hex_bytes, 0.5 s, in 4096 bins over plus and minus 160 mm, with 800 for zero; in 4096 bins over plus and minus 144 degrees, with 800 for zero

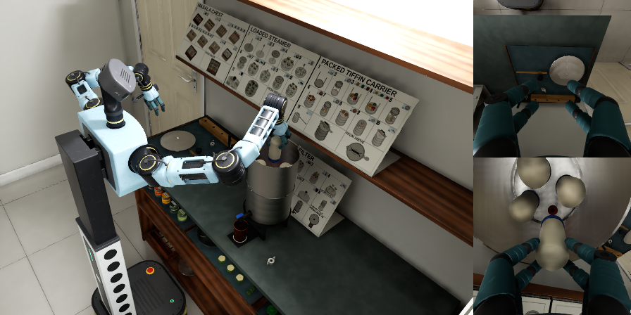R 201 882 1227, 14 95 28, -90 1 43, 34, tips 19 -25 131, 19 25 131, -19 22 130, -19 -21 130. L -353 984 1612, 23 96 19, -63 0 77, 43, tips 19 29 131, 19 -30 131, -19 -29 130, -19 29 131. Base. Camera 1317, 3 62 78, 100 -5 0

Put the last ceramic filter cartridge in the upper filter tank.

8B4812A3C80080F800D4B8008008008008008008008008008008008008008008008008008009CF800800800800800800800800800800800800800800800
